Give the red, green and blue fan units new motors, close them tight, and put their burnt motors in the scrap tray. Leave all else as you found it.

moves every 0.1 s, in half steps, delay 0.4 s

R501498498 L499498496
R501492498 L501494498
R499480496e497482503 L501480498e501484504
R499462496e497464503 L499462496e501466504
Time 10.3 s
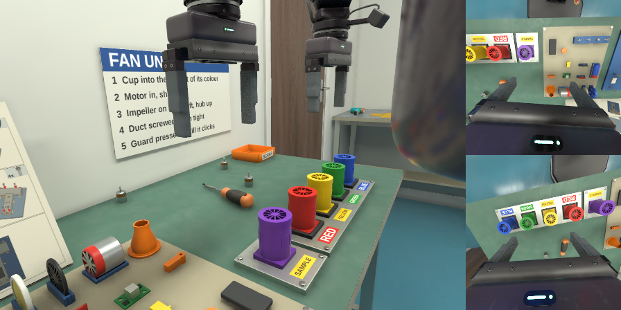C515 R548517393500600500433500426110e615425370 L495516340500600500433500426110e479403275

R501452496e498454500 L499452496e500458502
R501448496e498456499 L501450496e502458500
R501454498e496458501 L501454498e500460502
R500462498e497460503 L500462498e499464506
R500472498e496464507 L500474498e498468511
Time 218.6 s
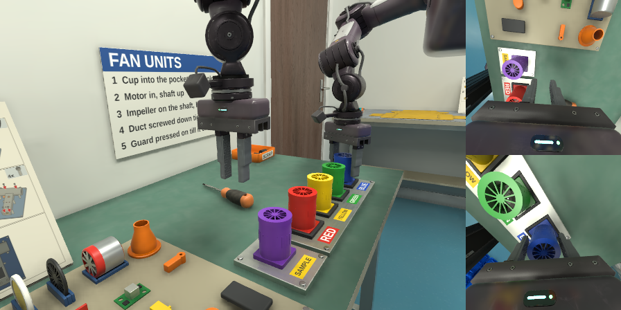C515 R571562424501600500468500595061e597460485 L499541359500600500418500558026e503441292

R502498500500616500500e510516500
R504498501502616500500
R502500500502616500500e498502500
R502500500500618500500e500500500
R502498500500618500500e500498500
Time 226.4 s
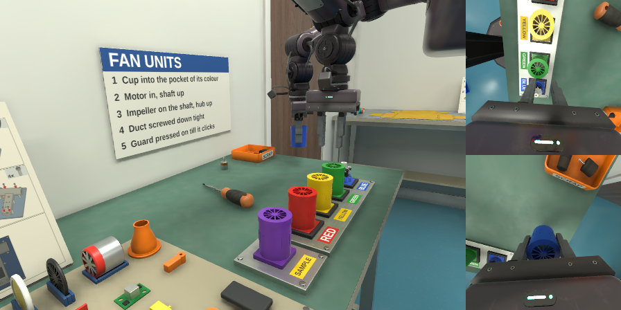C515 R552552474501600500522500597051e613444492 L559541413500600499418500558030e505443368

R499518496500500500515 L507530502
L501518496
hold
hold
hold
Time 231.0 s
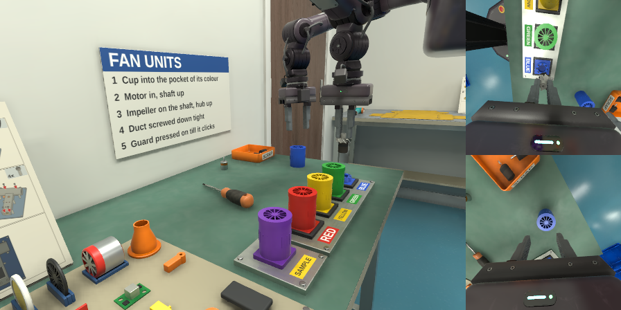C515 R550540469503599490594500534046e614443492 L568537423503600505418500558014e512441377

R476488436460544505500 L434500491535500475500
R474486436461544507500 L432498492535498475500
R472486437462544511500 L430498492535498475500
R473486439462544513500 L430496492535500475500
R474486444466540514500 L437496493532500478500e514516431
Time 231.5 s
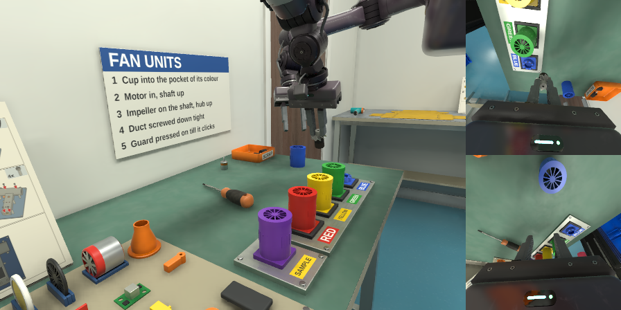C515 R544538451497589455600500493042e617451493 L551535422525591534418501558014e495446340

R477488454473534517500 L447496492527500483500
R484492469480524513500 L464496494520500487500
R491494481488516509500 L479498497512500491500
hold
hold
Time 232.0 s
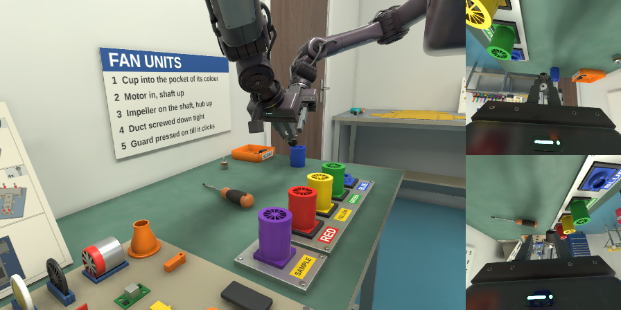C515 R536534434466567434589499454042e631463493 L532534420543567560418501558014e496454309

R500498500 L504498499
hold
L501498498
hold
hold
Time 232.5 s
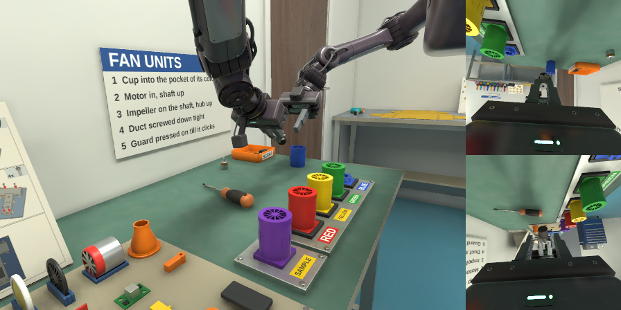C515 R534533430453557433582500443042e637467492 L526534419547557567418500558014e498456305

R504500499
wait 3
R495504489
R489512480
R485518473
R483520471
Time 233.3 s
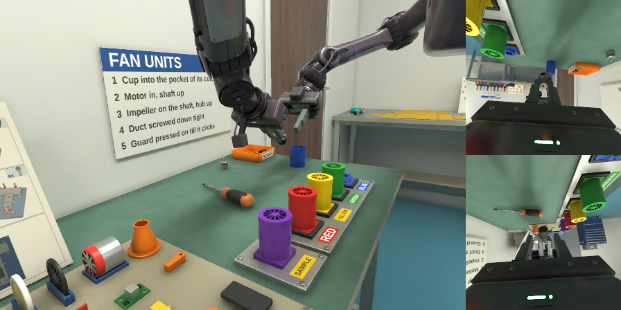C515 R534533430453557433582500443042e637467492 L526534419547558567418500558014e498456305

R486516475
R489512480
R495506489
hold
hold
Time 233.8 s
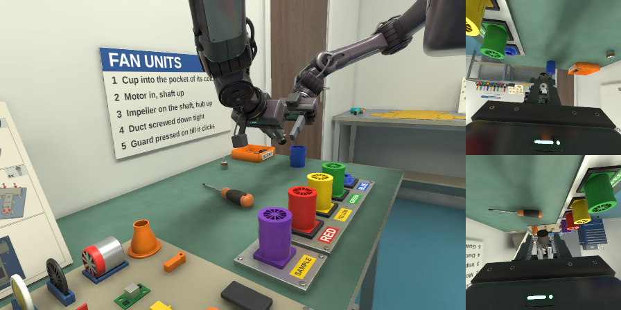C515 R530537424453557433582500443042e632470492 L526534419547558567418500558014e498456305

R502498500500500500471
hold
hold
hold
hold
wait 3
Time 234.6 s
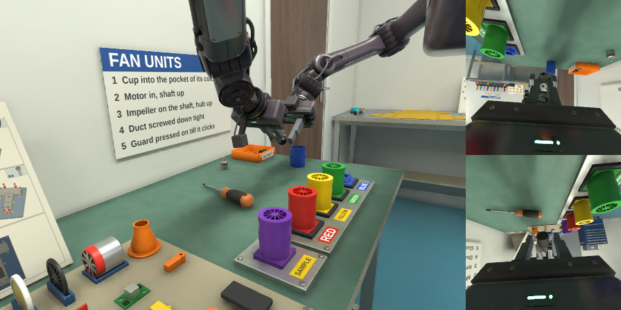C515 R529538422453557433582500443042e629472491 L526534419547558567418500558014e498456305

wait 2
R504500499 L497494495
R504502501 L493490489
R508506506 L490486486
R511510512 L488484482
R512514516 L485482479
R512514516 L483480479
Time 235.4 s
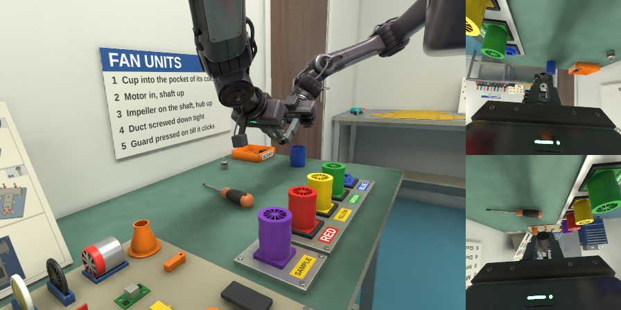C515 R528538422453557433582500443023e629472491 L526534419547558566418501558014e498456305

R508504508 L488482482
R507502504 L492488483
R506502507502500500500 L492490483
R505502511505500497500 L491492480497500503500
R508500525512500491500 L485500464488500509500
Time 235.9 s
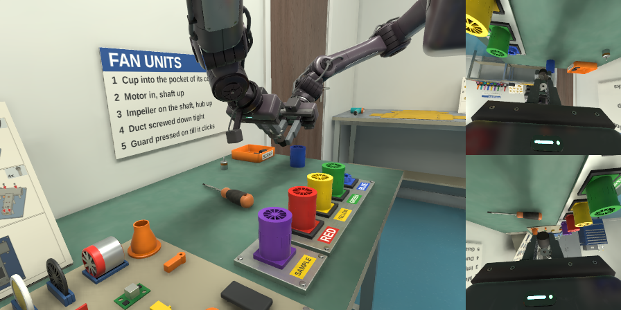C515 R530540424453557433582500443023e631472491 L523530415547558567418500558014e499454300

R510498543521502485500 L482510449479500515500
R509496564528508479500 L476518436472500521500
R503496580529518477500e483464508 L472522425467500524500e507472488
R484496596523542478500e491472506 L468522419465500525500
R466498607517564484500e492488502 L468520419465502525500
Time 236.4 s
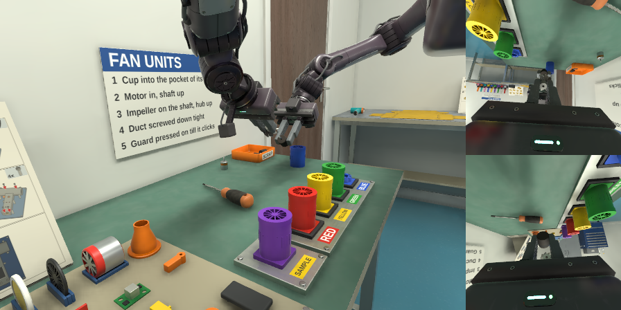C515 R531541427455562436582500443023e631470491 L520528409545562564418500557014e501452295

R461498610511574485500 L468520417463500525500
R459498611509576486500 L468520417463500525500
R459498611507576486500 L466518418463500525500
R461498610503578487500 L466516418465500525500
R465498609501578485500 L470514425466500522500
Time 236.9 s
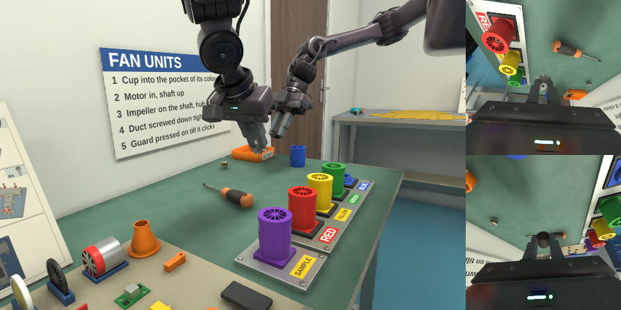C515 R528540451455582465560499420023e630463493 L511534388529586542418500558014e504445290

R468500606498576484500e424494485 L476514434470500520500e490488519
R468504600497572486500 L483508453479500515500
R472512589497566488500 L489504472488500509500
R482532562498548492500
R490550535499530494500
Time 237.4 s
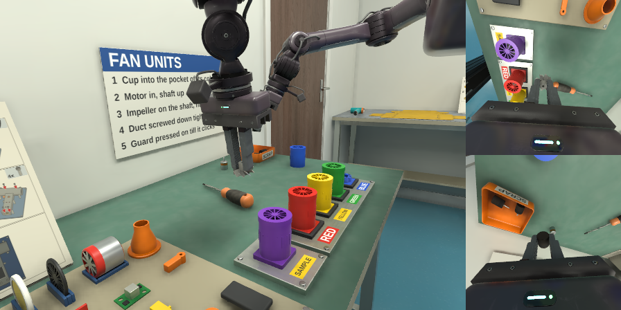C515 R516540482456590504491500400023e620463492 L502539366508599511418500557014e504443290

R497548515 L504498499
R503532503500504500500
R504514499
R503504497
hold
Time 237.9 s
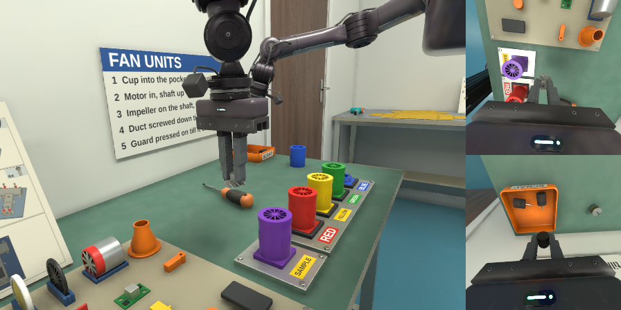C515 R509547503472594520442500419023e602465486 L499540359501600500418500557014e503442291

hold
hold
hold
L504500501
hold
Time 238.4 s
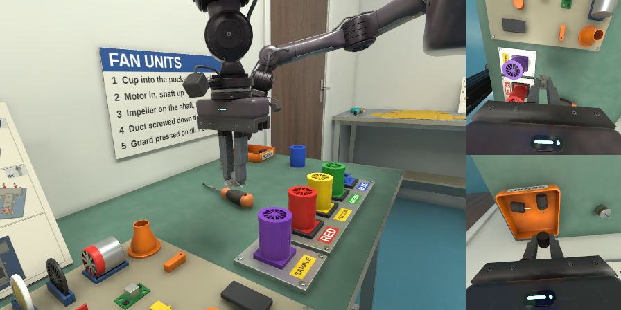C515 R509552503473594521441501420023e601467484 L499540359501600500418500557014e503442291

L504498501
hold
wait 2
R497508503
R493522506500498500500
R495540503
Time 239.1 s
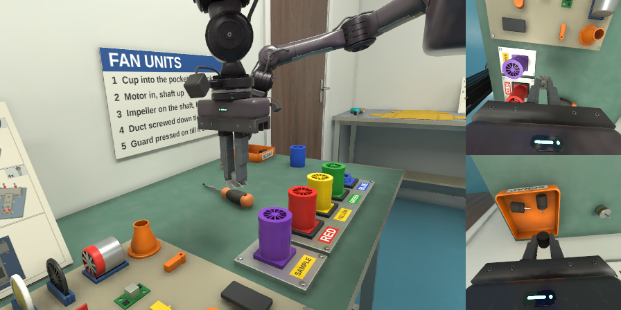C515 R509552503473594521441500420023e601467484 L500540360501600500418500557014e503442292

R500552500
R502552500500500502500
R504544501
R504532499
R504520499500500500511
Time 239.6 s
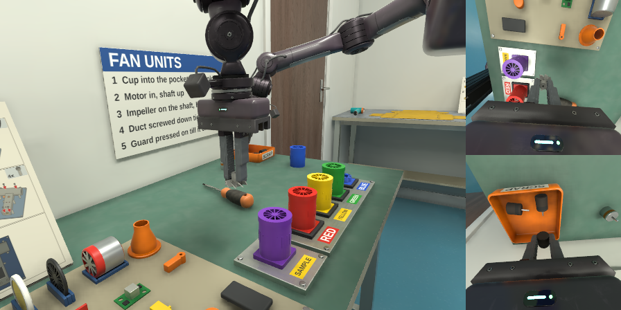C515 R508559504473594520441501419023e598470482 L500540360501600500418500557014e503442292

R503508497
hold
R502498500
hold
hold
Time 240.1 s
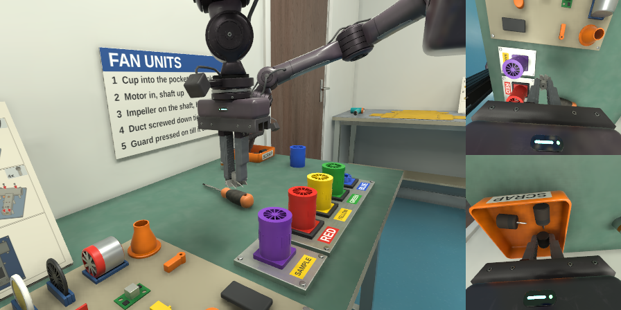C515 R508569504473594520441500419023e596475479 L500540360501600500418500557014e503442292

hold
hold
hold
R504498499
hold
